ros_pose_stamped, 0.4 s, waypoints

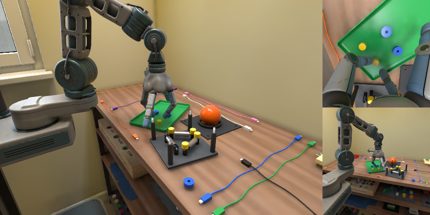R 445 -226 46, 0 0 -100, 61 -79 0, 28, tips 0 -24 157, 124 0 138, 0 24 157, -124 0 138. Base. Camera 95 -787 345, 50 78 -38, 83 -55 -3
pose: {position: {x: 0.4450, y: -0.2258, z: 0.0461}, orientation: {x: 0.946, y: 0.323, z: -0.001, w: 0.001}}
gripper: {position: 0.0283}
thumb: {thumb_x: 0.0000, thumb_y: -0.0236, thumb_z: 0.1572}
index: {index_x: 0.1240, index_y: 0.0000, index_z: 0.1378}
middle: {middle_x: 0.0000, middle_y: 0.0237, middle_z: 0.1571}
ring: {ring_x: -0.1241, ring_y: 0.0000, ring_z: 0.1380}
base: {forward: 0.0000, left: 0.0000, turn_left: 0.000}

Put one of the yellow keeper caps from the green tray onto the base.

pose: {position: {x: 0.4440, y: -0.2275, z: 0.0241}, orientation: {x: 0.948, y: 0.319, z: 0.000, w: 0.001}}
gripper: {position: 0.0289}
thumb: {thumb_x: 0.0000, thumb_y: -0.0239, thumb_z: 0.1577}
index: {index_x: 0.1244, index_y: 0.0000, index_z: 0.1379}
middle: {middle_x: 0.0000, middle_y: 0.0241, middle_z: 0.1573}
ring: {ring_x: -0.1239, ring_y: 0.0000, ring_z: 0.1372}
